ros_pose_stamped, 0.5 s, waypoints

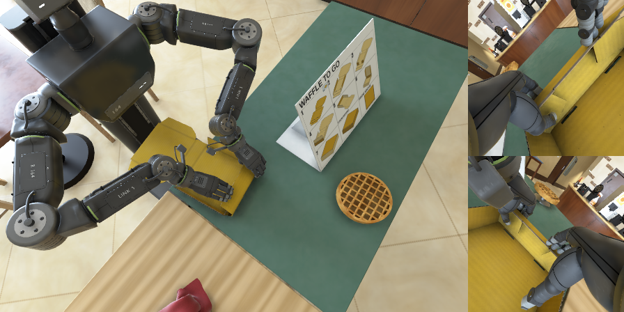R 514 -56 72, 13 13 -98, 93 34 16, 81, tips 13 -11 103, 18 90 104, 4 90 105, -11 90 102, -24 88 86. L 568 64 34, 19 -2 -98, -98 10 -19, 18, tips 13 -27 102, 14 -59 104, 3 -56 103, -10 -56 101, -23 -60 92. Base. Camera 751 -170 826, -31 28 -91, 79 60 -8
right_pose: {position: {x: 0.5139, y: -0.0555, z: 0.0725}, orientation: {x: 0.568, y: 0.818, z: 0.089, w: 0.015}}
right_gripper: {position: 0.0806}
right_thumb: {thumb_x: 0.0127, thumb_y: -0.0109, thumb_z: 0.1029}
right_index: {index_x: 0.0182, index_y: 0.0895, index_z: 0.1039}
right_middle: {middle_x: 0.0037, middle_y: 0.0904, middle_z: 0.1048}
right_ring: {ring_x: -0.0107, ring_y: 0.0902, ring_z: 0.1024}
right_little: {little_x: -0.0239, little_y: 0.0881, little_z: 0.0856}
left_pose: {position: {x: 0.5675, y: 0.0636, z: 0.0337}, orientation: {x: -0.666, y: 0.740, z: -0.070, w: 0.062}}
left_gripper: {position: 0.0180}
left_thumb: {thumb_x: 0.0129, thumb_y: -0.0271, thumb_z: 0.1015}
left_index: {index_x: 0.0140, index_y: -0.0593, index_z: 0.1037}
left_middle: {middle_x: 0.0034, middle_y: -0.0560, middle_z: 0.1034}
left_ring: {ring_x: -0.0096, ring_y: -0.0557, ring_z: 0.1013}
left_little: {little_x: -0.0233, little_y: -0.0598, little_z: 0.0919}
base: {forward: 0.0000, left: 0.0000, turn_left: 0.000}

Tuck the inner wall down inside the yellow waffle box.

right_pose: {position: {x: 0.5145, y: -0.0518, z: 0.0737}, orientation: {x: 0.559, y: 0.826, z: 0.077, w: 0.009}}
right_thumb: {thumb_x: 0.0119, thumb_y: -0.0106, thumb_z: 0.1028}
right_index: {index_x: 0.0180, index_y: 0.0882, index_z: 0.1046}
right_middle: {middle_x: 0.0037, middle_y: 0.0902, middle_z: 0.1049}
right_ring: {ring_x: -0.0107, ring_y: 0.0906, ring_z: 0.1016}
right_little: {little_x: -0.0235, little_y: 0.0878, little_z: 0.0858}
left_pose: {position: {x: 0.5486, y: 0.0542, z: 0.0761}, orientation: {x: -0.567, y: 0.820, z: -0.075, w: 0.013}}
left_gripper: {position: 0.0349}
left_thumb: {thumb_x: 0.0128, thumb_y: -0.0149, thumb_z: 0.1054}
left_index: {index_x: 0.0178, index_y: -0.0627, index_z: 0.1055}
left_middle: {middle_x: 0.0033, middle_y: -0.0621, middle_z: 0.1052}
left_ring: {ring_x: -0.0106, ring_y: -0.0627, ring_z: 0.1023}
left_little: {little_x: -0.0233, little_y: -0.0645, little_z: 0.0919}
base: {forward: 0.0000, left: 0.0003, turn_left: 0.001}
